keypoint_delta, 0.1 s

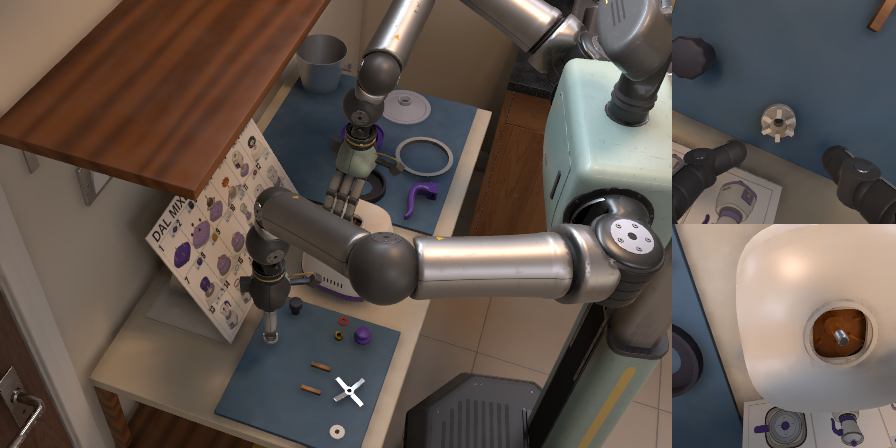R 91 1100 1091, 0 100 2, -44 2 -90, 126, tips 0 -96 131, 23 94 134, 0 94 133, -23 94 134. L -71 1211 847, 0 100 1, 6 1 -100, 46, tips 0 33 145, 23 -99 132, 0 -31 147, -23 -103 129. Base. Camera 1291, 3 74 67, 100 -5 0

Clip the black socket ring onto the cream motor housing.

R507505567505499497498499501t500499499i500500500m500501500r500501500 L500500502499500504500500495t500500500i500496496m500500500r500500500
